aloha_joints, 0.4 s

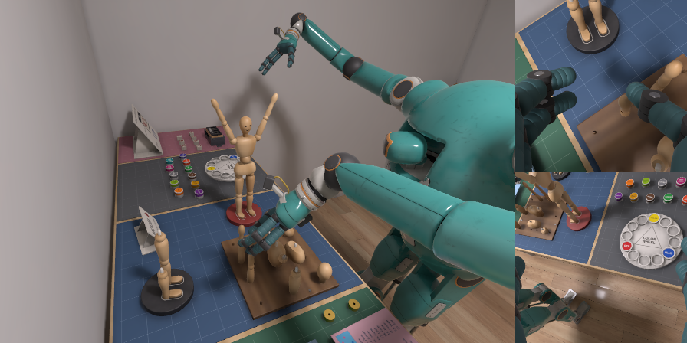R joints 41 91 5 67 123 -99 60, 443 -500 419, 43 61 -66, 61 -74 -28, 126, tips 0 -75 146, 12 74 147, -12 74 147. L joints 79 67 -73 118 -137 67 -28, 555 190 175, 69 -4 -72, -25 -95 -19, 42, tips 0 30 146, 12 -29 147, -12 -29 147. Torso joints 481. Base. Camera 580 623 584, -6 -87 -49, -100 5 4
[1.379, 1.161, -1.268, 2.067, -2.385, 1.178, -0.494, 0.33, 0.000, 0.030, 0.146, 0.012, -0.029, 0.147, -0.012, -0.029, 0.147, 0.723, 1.589, 0.085, 1.166, 2.141, -1.727, 1.051, 1.00, 0.000, -0.075, 0.146, 0.012, 0.074, 0.147, -0.012, 0.074, 0.147, 0.481, 0.000, 0.000, 0.000]

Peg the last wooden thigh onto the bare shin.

[1.226, 1.360, -1.265, 2.377, -2.495, 1.095, -0.472, 0.33, 0.000, 0.030, 0.145, 0.012, -0.029, 0.147, -0.012, -0.030, 0.147, 0.726, 1.589, 0.083, 1.165, 2.140, -1.727, 1.051, 1.00, 0.000, -0.075, 0.146, 0.012, 0.074, 0.147, -0.012, 0.074, 0.147, 0.481, 0.000, 0.000, 0.000]
